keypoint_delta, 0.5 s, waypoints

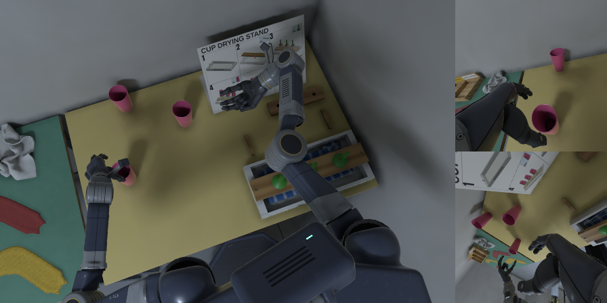R -13 1050 518, -94 -2 -35, 0 100 -5, 68, tips 15 5 125, 24 88 125, 6 88 126, -10 40 66, -22 39 60. L -399 1189 321, 16 97 17, 71 0 -70, 88, tips 15 4 124, 23 -98 125, 6 -98 125, -10 -40 66, -21 -39 59. Base. Camera 2173, 0 95 31, 100 0 0

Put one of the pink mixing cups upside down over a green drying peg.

R500499500500496501500505500t500500500i500500500m500500500r500500500l500500500 L509574508t500500500m500500500r500500500l500500500 B500500500
